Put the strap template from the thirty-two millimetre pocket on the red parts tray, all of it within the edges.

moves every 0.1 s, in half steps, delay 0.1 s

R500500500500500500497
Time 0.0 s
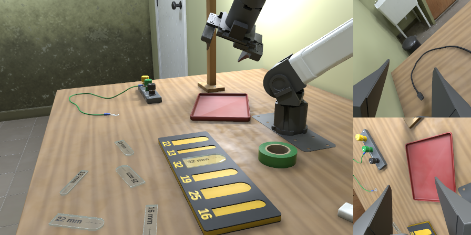C520 R526532442469585542592538494075 L522532237408540499526563573075

R486502490496504505500
R463502474490512517497
R443504459484518523500
R435502450480522528497
R434502441479522529500
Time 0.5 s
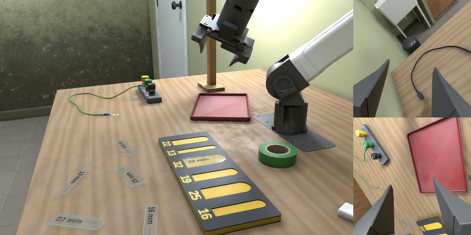C520 R518534435463585537586546480066 L522532237408540499526563573075

R435502433474524530496
R441504427473522528500
R447506425472522526497
R456510421470522523500
R462512419469522521497
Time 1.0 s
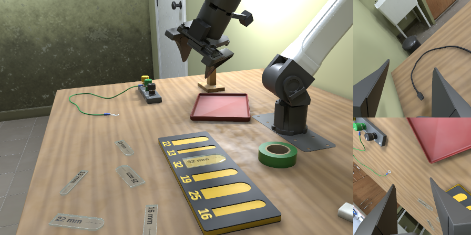C520 R506537418453584526570554453059 L522532237408540499526563573075

R468510418469522521500
R473512414466522521496
R481512414465522519500
R488516414464522515496
R496520416463522513500
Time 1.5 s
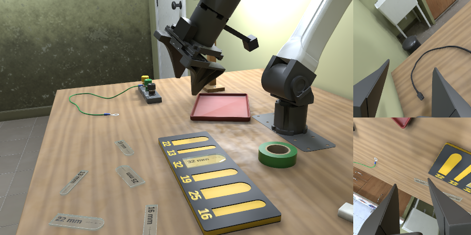C520 R502541399445582512552546428048 L522532237408540499526563573075

R503524418463522510500
R509530421461522507500
R516536427463520503500
R522540429461520500500
R528542430460520498500
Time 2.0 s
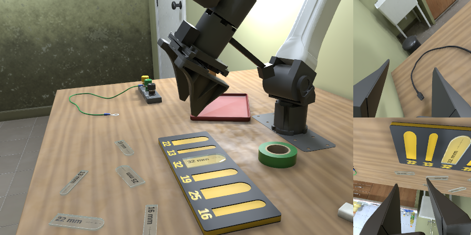C520 R504547381441580497536523409048 L522532237408540499526563573075

R526540439463518496500
R524536450466514496500
R516526467476510497500
R510516483
R506506491494502499500
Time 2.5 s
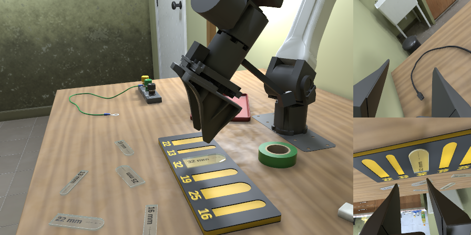C520 R509554371442580486525502403048 L522532237408540499526563573075

R504504495
hold
R502512489497498502500
R503526479493498504500
R502536477494498506500
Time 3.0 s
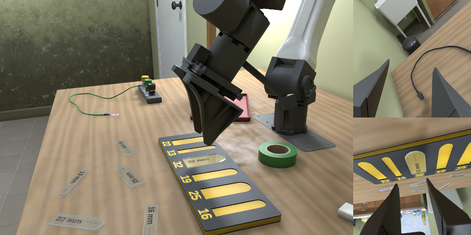C520 R509555369441579484526500404048 L522532237408540499526563573075

R500538483
R500534490498500501500
R501528497498500501494
R503522501500500500500
R505516504502500499500
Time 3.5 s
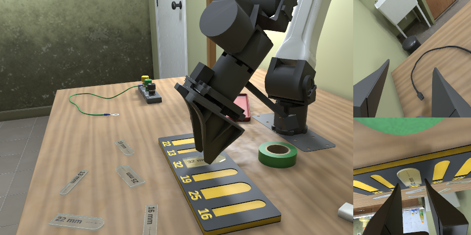C520 R509562367439577482527499404042 L522532237408540499526563573075

R505510504
R505510504502500496484
R505512504
hold
hold
R507512503502500496493
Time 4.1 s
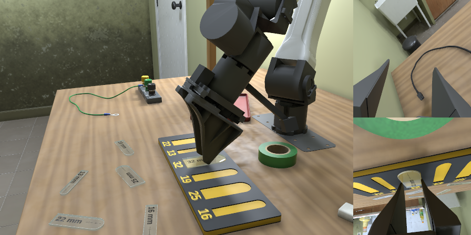C520 R509562367439577482527499404031 L522532237408540499526563573075

R507512503502500496504
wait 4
R504498502502500499490
R499484503500502500500
R491462518500510500500
R480442538498520501500
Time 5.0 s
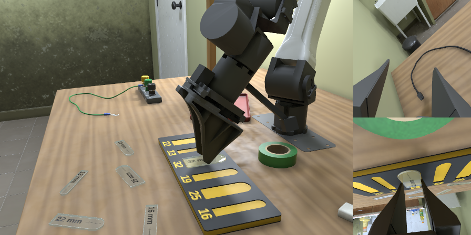C520 R509561368439578483526500404031 L522532237408540499526563573075

R469440557498534504500
R466450574498540504500
R469466583498544501500
R473474588498546501500
R480478588498546501500
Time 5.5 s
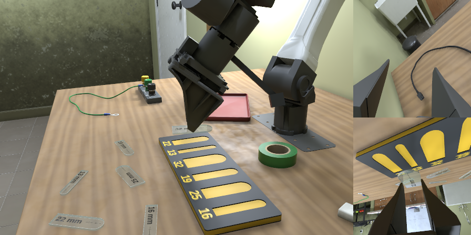C520 R502551383437577501499500400031 L522532237408540499526563573075

R487482588498546501500
R496486587498546501500
R502490588497546502500
R509492588498548504500
R515496586498548504500
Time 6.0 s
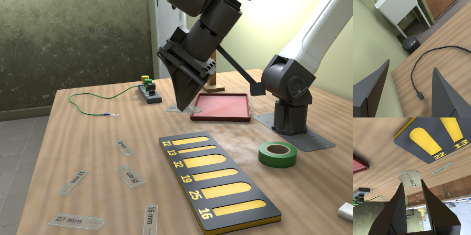C520 R501550402440577521467500405031 L522532237408540499526563573075

R526502581498546501500
R534510579499548498500
R543516575498548497500
R547518572498546497500
R553520571499548498500
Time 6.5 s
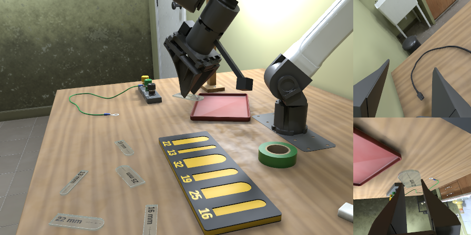C520 R506549423451576543433499426031 L522532237408540499526563573075

R557524563497548499500
R561530558497548499500
R557534553498546501500
R551538543500540500500
R541540532501532502500
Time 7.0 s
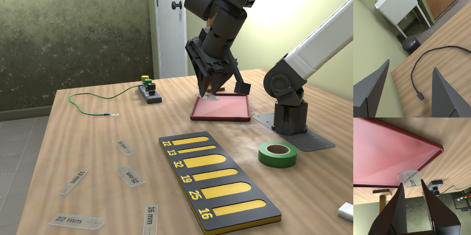C520 R519555438470577556411499454031 L522532237408540499526563573075

R528538520501522502500
R515534512499514503500
R509528506498510501500
R507524500
R505516497497504499500
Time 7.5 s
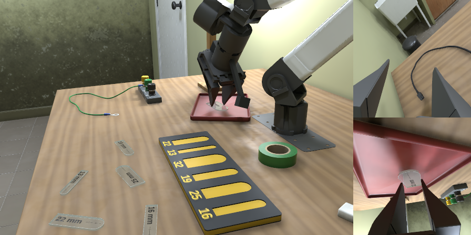C520 R524562441477577559407500464031 L522532237408540499526563573075

hold
hold
R505510497499502498517
hold
hold
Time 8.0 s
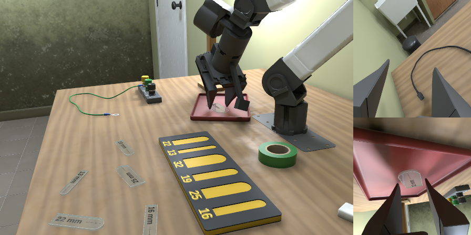C520 R524563441477577559407500465048 L522532237408540499526563573075

hold
R503496498
R505478497
R507448493496502498500
R505416489497502499500
R502404484497500502500
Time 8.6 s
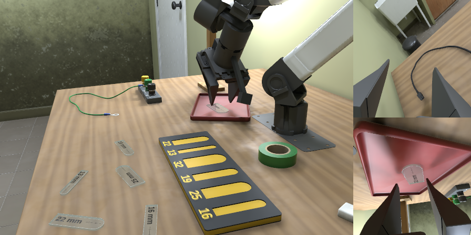C520 R525556440479579558406501465048 L522532237408540499526563573075

R506412477493500500500
R507436478
R504464485
hold
hold
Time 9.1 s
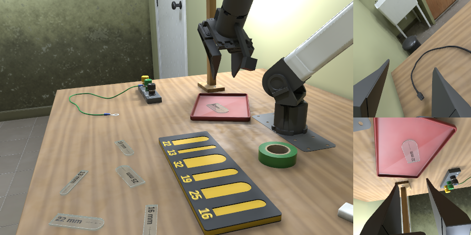C520 R526544436480581555406501465048 L522532237408540499526563573075

R497492499
hold
hold
hold
hold
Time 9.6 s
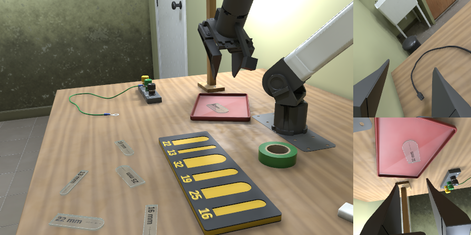C520 R526544436480581555406500465048 L522532237408540499526563573075

hold
hold
hold
hold
hold
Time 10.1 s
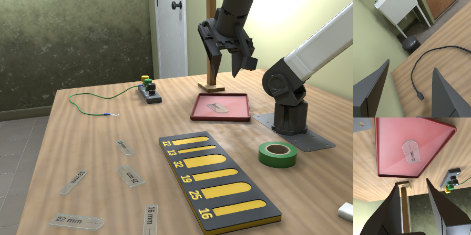C520 R526544436480581555406500465048 L522532237408540499526563573075

done
